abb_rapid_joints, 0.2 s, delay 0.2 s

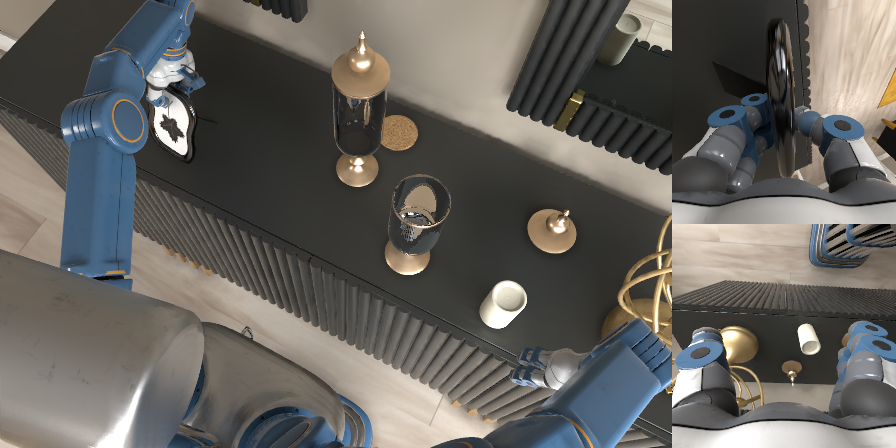R joints 23 1 -12 111 -19 58 -117, 308 -445 1165, 0 0 -100, 0 100 0, 115, tips 0 -72 116, 15 70 117, -15 70 117. L joints 25 61 6 41 -36 88 -22, 532 461 1025, -31 11 -94, -94 12 32, 7, tips 0 17 114, 15 -14 118, -15 -13 118. Torso joints 279. Camera 40 -218 2052, 35 20 -91, 47 -88 -1
T_ROB_R: MoveAbsJ [23.1,0.9,-12.2,110.9,-19.1,57.8,-116.6], vmax, fine, tool0;
T_ROB_R: g_MoveTo 114.6;
T_ROB_R: Set_thumb [0.0,-71.6,115.8];
T_ROB_R: Set_index [15.3,70.4,117.4];
T_ROB_R: Set_middle [-15.3,70.4,117.4];
T_ROB_L: MoveAbsJ [24.8,60.6,6.0,40.9,-36.1,87.9,-21.9], vmax, fine, tool0;
T_ROB_L: g_MoveTo 7.4;
T_ROB_L: Set_thumb [0.0,16.6,114.1];
T_ROB_L: Set_index [15.2,-13.5,118.0];
T_ROB_L: Set_middle [-15.2,-13.4,118.3];
Set_torso [279.4];

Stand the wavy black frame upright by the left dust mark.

T_ROB_L: MoveAbsJ [24.9,61.1,5.9,40.7,-36.2,87.6,-21.9], vmax, fine, tool0;
T_ROB_L: g_MoveTo 0.0;
T_ROB_L: Set_thumb [0.0,-1.4,102.1];
T_ROB_L: Set_index [15.2,6.8,102.3];
T_ROB_L: Set_middle [-15.2,7.6,101.3];
